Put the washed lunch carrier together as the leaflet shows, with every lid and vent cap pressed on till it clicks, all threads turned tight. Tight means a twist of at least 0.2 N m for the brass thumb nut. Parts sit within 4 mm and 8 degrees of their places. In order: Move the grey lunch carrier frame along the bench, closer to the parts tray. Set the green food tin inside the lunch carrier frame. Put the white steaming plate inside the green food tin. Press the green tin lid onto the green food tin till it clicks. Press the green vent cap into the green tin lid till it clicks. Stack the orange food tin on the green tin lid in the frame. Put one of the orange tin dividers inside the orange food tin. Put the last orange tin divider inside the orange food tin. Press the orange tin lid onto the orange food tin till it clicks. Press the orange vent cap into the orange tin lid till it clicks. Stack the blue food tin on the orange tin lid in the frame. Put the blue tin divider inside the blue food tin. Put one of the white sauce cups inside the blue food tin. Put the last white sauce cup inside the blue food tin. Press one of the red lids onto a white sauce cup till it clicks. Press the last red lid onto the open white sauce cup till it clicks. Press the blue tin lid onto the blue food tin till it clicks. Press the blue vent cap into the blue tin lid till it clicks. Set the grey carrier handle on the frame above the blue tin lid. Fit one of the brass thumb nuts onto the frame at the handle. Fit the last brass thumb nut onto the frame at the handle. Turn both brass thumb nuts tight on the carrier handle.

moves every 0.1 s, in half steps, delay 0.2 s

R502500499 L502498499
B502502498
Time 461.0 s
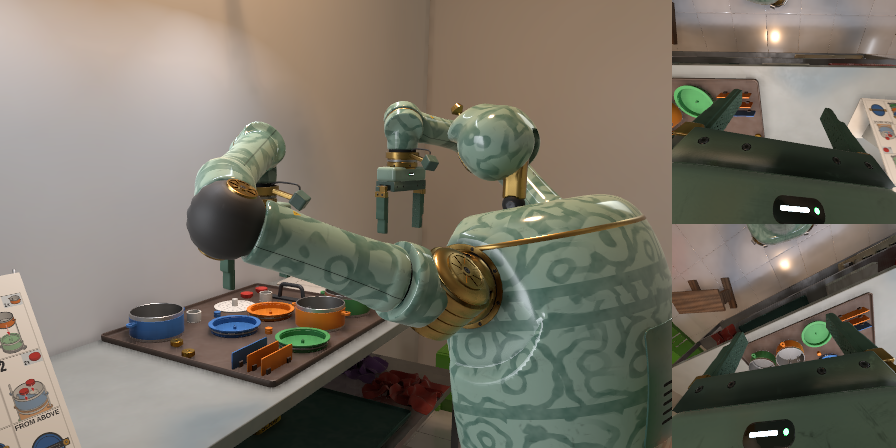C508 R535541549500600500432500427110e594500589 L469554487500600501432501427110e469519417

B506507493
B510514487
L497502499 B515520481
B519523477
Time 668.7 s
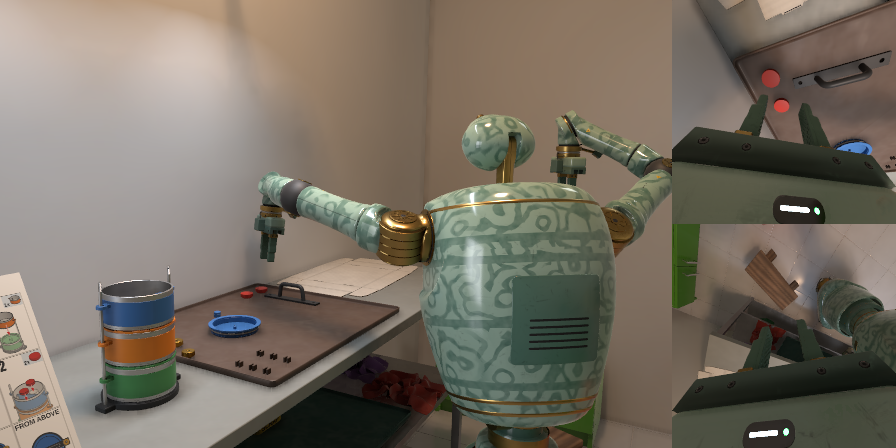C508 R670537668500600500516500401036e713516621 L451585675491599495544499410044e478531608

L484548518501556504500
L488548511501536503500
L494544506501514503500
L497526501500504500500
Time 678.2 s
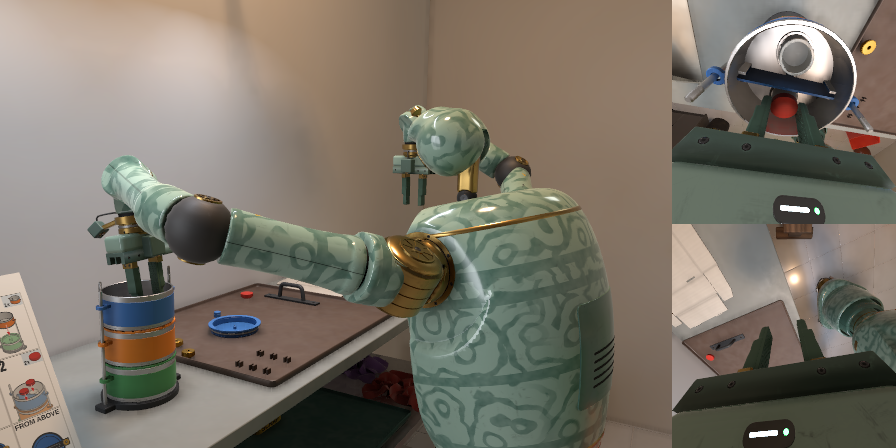C508 R555537638500600500577500436036e618516631 L420568499514599496551497586035e454526444

hold
L499508498
L499502498500500500510
L500500500500500500509
hold
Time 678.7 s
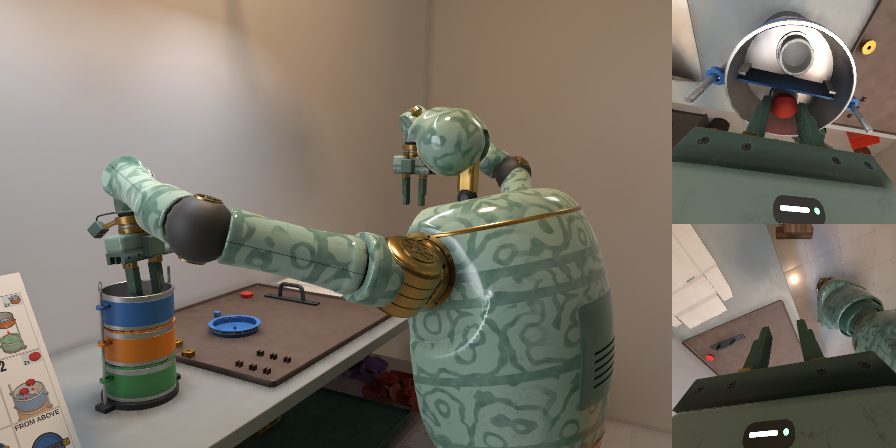C508 R555537638500600500577500436036e618516631 L419568499514599496551497586035e454526444

L502498499
hold
hold
hold
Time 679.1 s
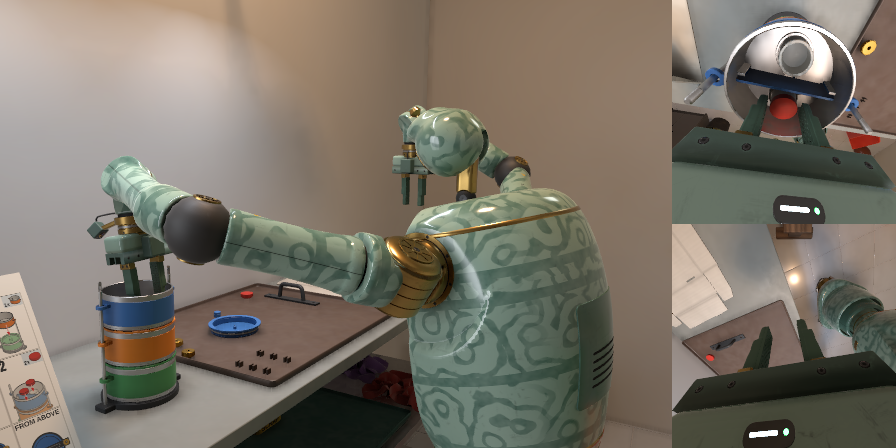C508 R554537638500600500577500436036e618516631 L419568499514599495551497586044e454526444

L502478499
L502456499
L500434500
L500422500
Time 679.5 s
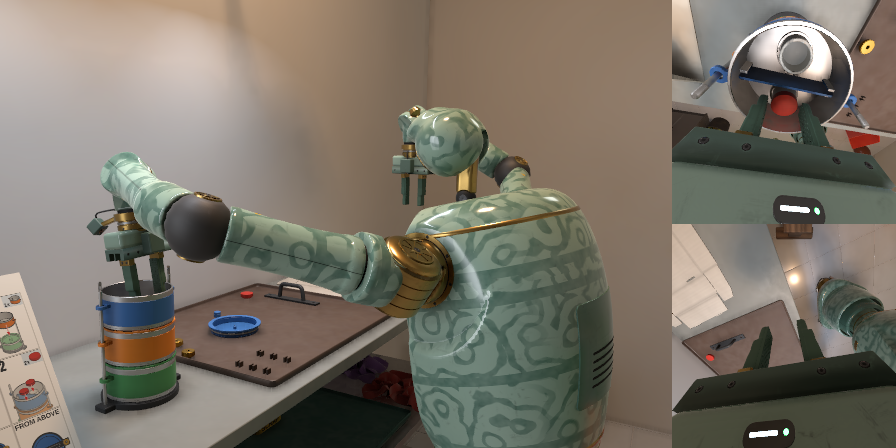C508 R554537638500600500577500436036e618516631 L419565499514599496551496586044e455525444

L502434499
L502456499
L500478500
L500492500
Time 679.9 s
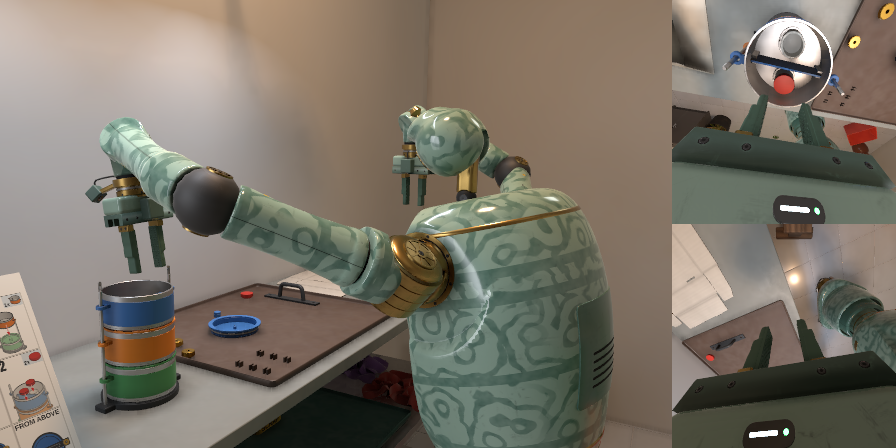C508 R554537638500600500577500436036e618516631 L419551499514599496551496586044e457517448

hold
hold
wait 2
L502502499
hold
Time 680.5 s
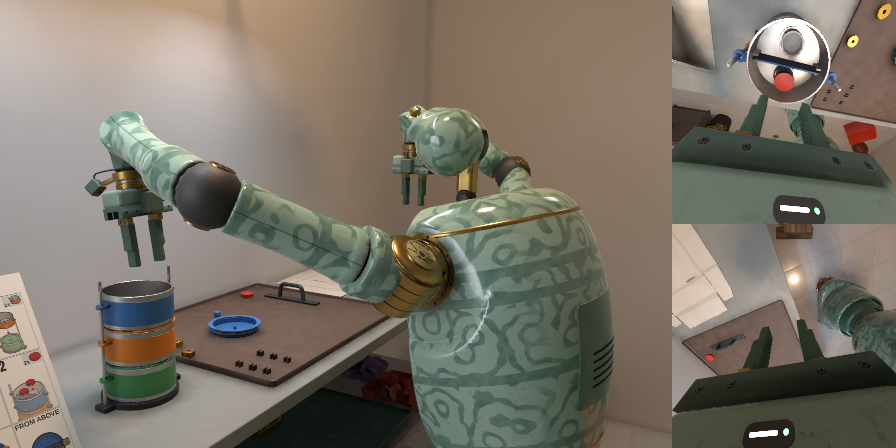C508 R554537638500600500577500436036e618516631 L419549499514599496551497586044e457515449

hold
hold
B501499498
B503497490
L500498500 B506493480
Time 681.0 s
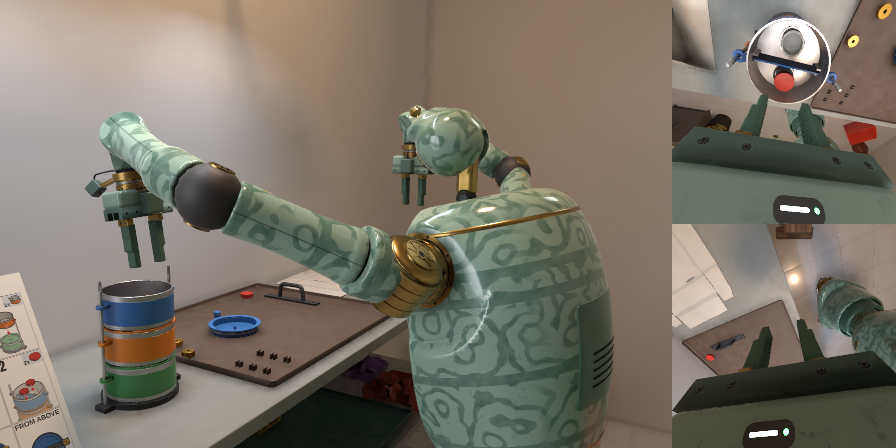C508 R554537638500600500577500436036e618516631 L419550499514599496551497586044e457515449

B509489469
B513485460
B515482452
B517479445
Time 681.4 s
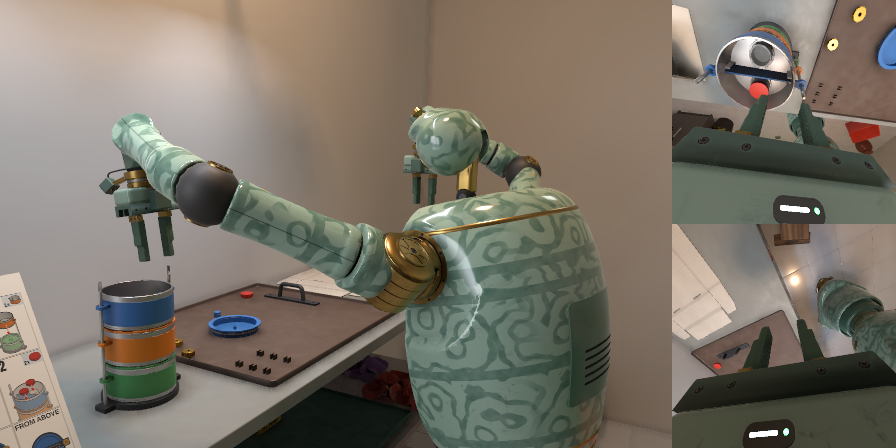C508 R565537645500600500572500431036e626516632 L420550516514599495557496582044e455515460

B519477437
B520476433
B520474431
B521473429
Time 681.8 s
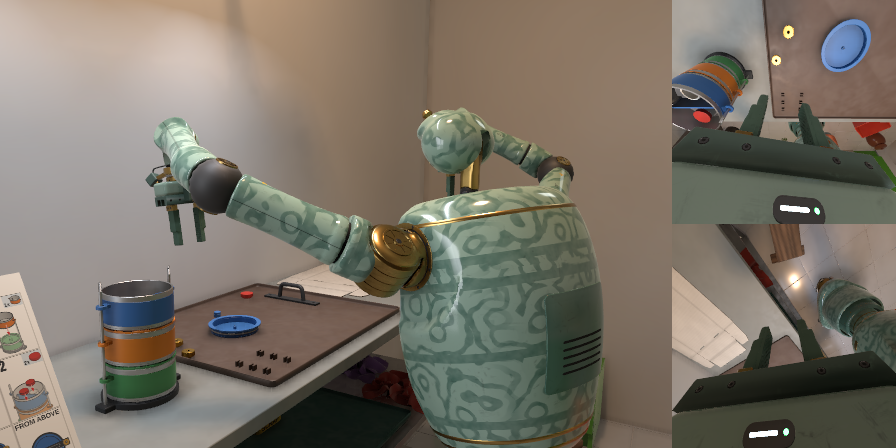C508 R592537659500600500558500419036e648516635 L427550558513599492571496571044e451515494

B521474429
B520475432
B519476436
B518478440
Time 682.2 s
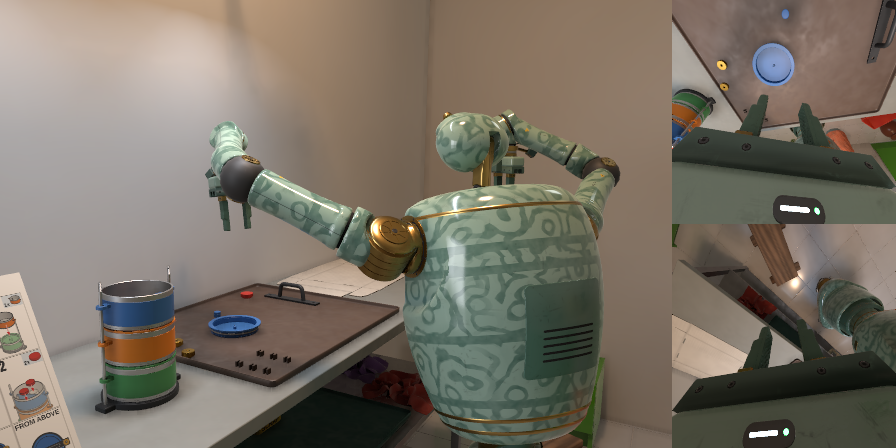C508 R628537669500600500540500408036e678516633 L445550606511599489584497553044e455515538

B516480445
B514483453
B511486464
B509490473
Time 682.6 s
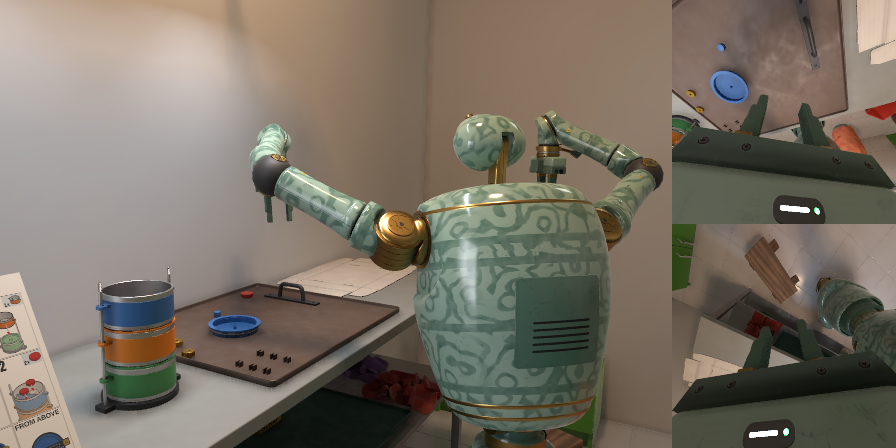C508 R659537671500600500523500403036e703516627 L467550641509599488593497538044e466515575

B506494483
B502498493
hold
hold
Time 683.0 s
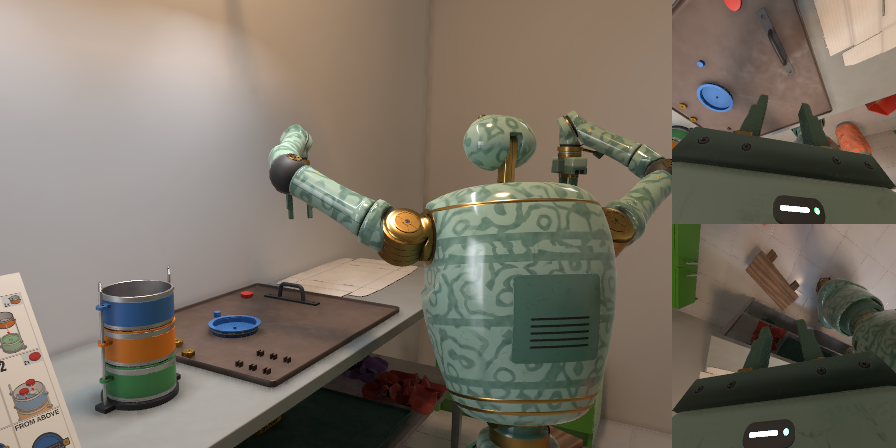C508 R671537670500600500515500401036e714516622 L478549655507599487595497531044e473515591

hold
hold
hold
hold
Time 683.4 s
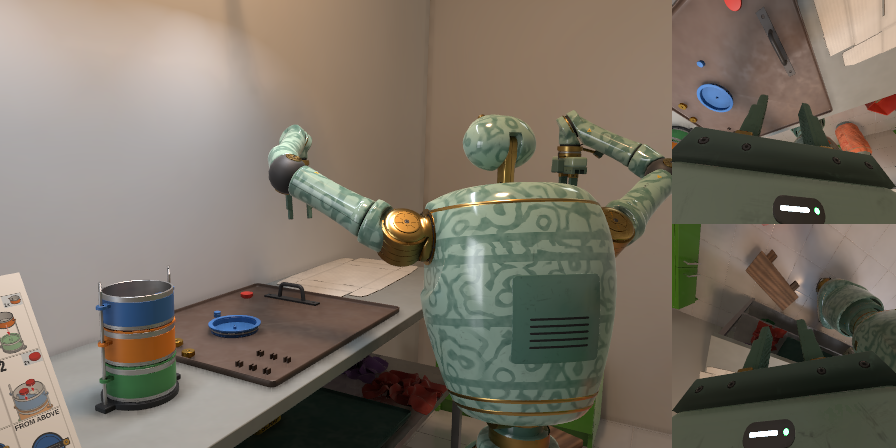C508 R671537670500600500516500401036e714516622 L478550654508599487595497531044e473515591

L496504499500494500500
L493510502502486501500
L486518504502472501500
L480528504501460503500
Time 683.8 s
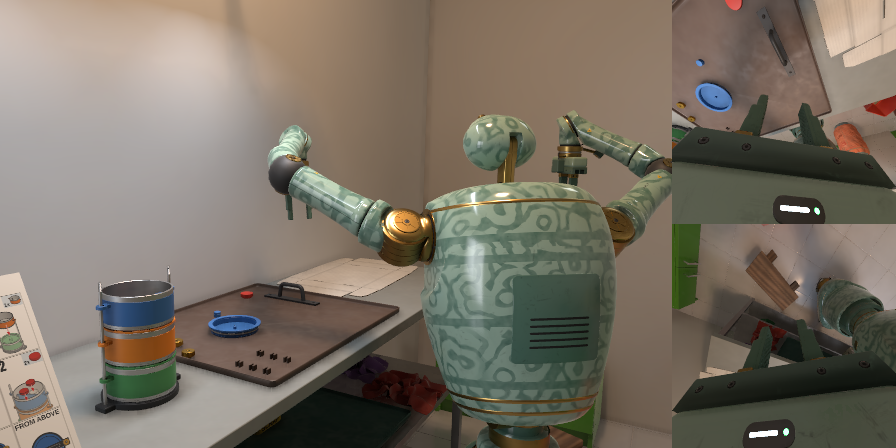C508 R671537669500600500516500401036e714516622 L477550654508599488594497534044e473516591

L473536504503450503500
L468540507503444503500
L467542506503442503500
L468542507503440505500
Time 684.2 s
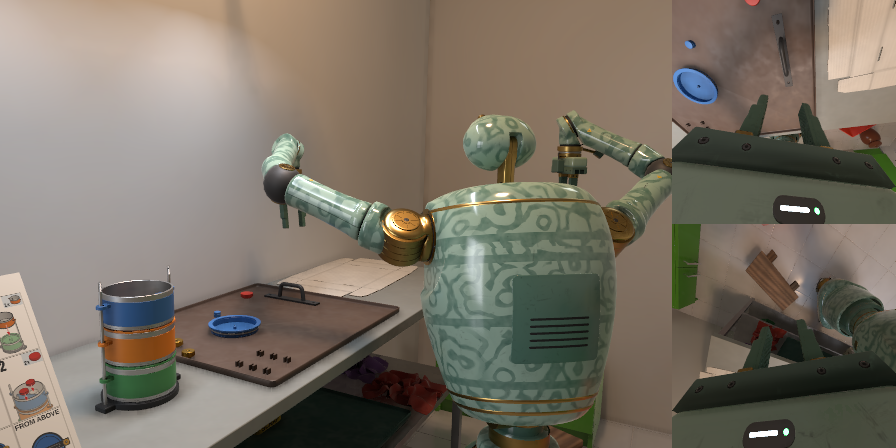C508 R671537670500600500516500401036e714516622 L472557655510599492578497562044e470521590

L468540507503440505500
L467540506503442505500
L467542506501442504500
L467542504501442504500
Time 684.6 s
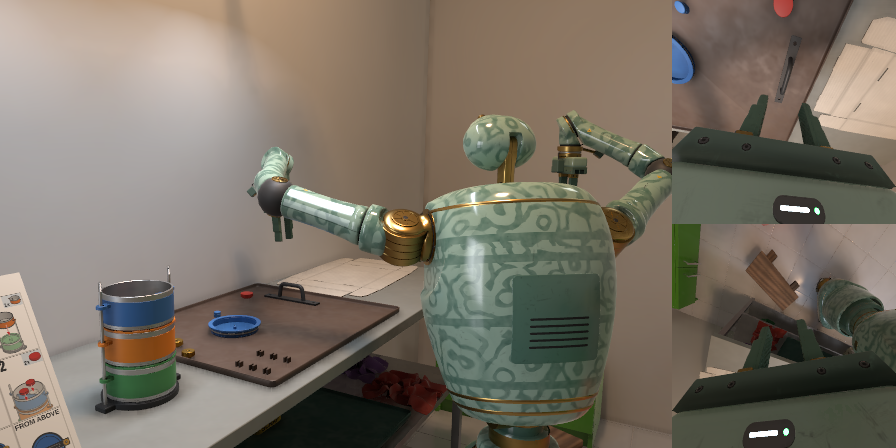C508 R671537670500600500516500401036e714516622 L465566657509600498543498590044e467529588

L469540505501442504500
L467542506501440504500
L467542506501440504500
L467540504499440504500
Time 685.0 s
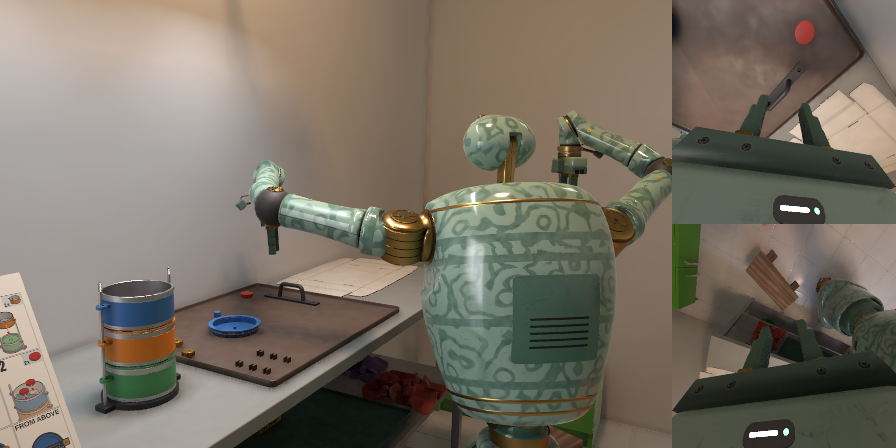C508 R671537669500600500516500401036e714516622 L458576659507600502499499600044e465534587

L467540504499442504500
L467542504498442506500
L467540504498442506500
L467540504497440503500
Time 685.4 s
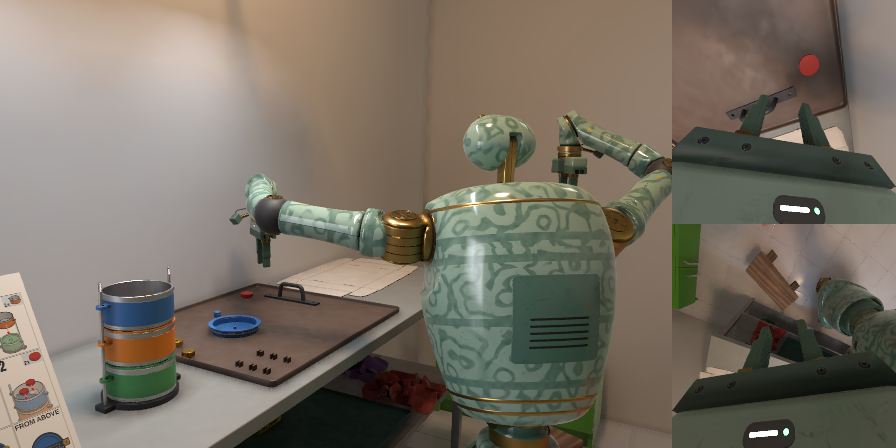C508 R671537669500600500516500401036e714516622 L450586660503600503455499589044e465539588

L469540505497440501500
L473542504499446504500
L481544500499466504500
L490540499500486500500
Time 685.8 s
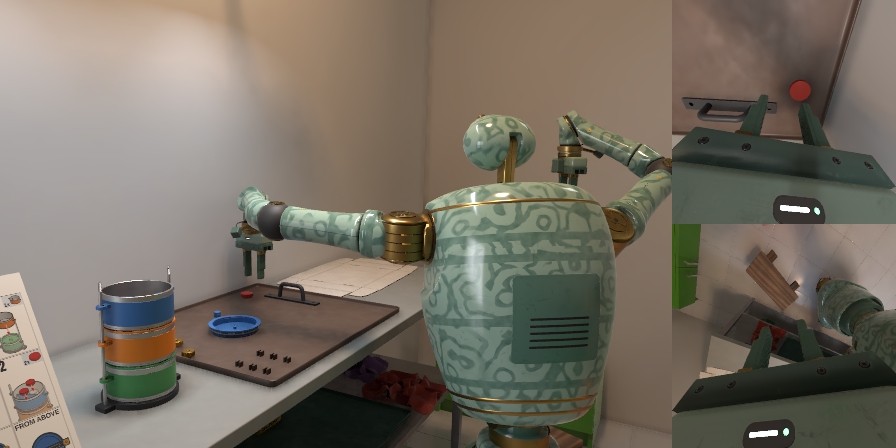C508 R671537670500600500516500401036e714516622 L443595661501600501421500561044e466543592

L496524501
hold
hold
hold
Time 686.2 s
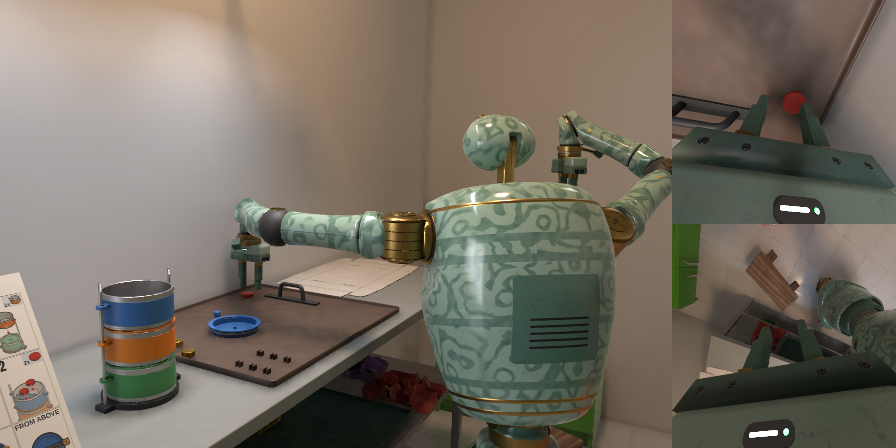C508 R671537670500600500516500401036e714516622 L441602662501600500414500552044e467547594

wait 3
L503498499
hold
L500498500
L500498500
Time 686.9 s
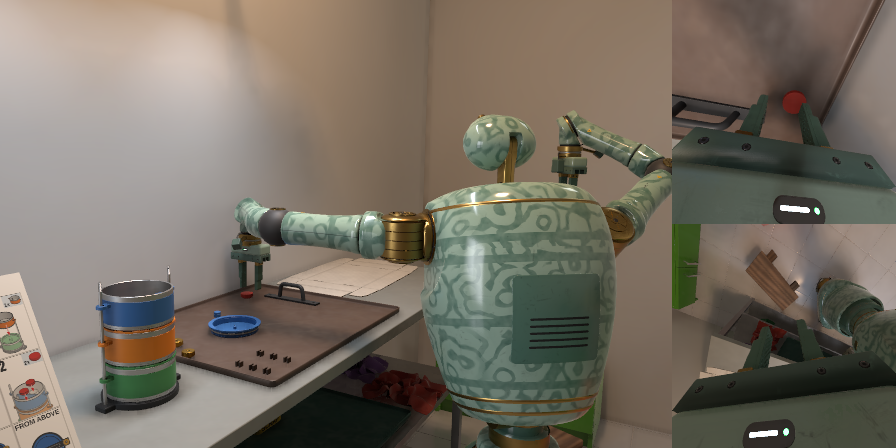C508 R671537670500600500516500401036e714516622 L441602662500600500415500552044e467547593

hold
hold
L486508504499498502500
L474520510
